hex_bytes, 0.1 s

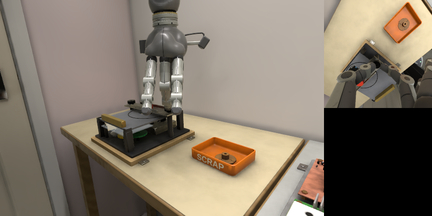R 10 105 486, -2 100 2, -15 1 -99, 11, tips 0 -18 176, 30 123 158, 0 16 178, -30 123 159. Camera 1028, -2 25 97, 100 7 0

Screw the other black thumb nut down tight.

80F8048027ED7FF529E838008008008008008008008008008007EE808
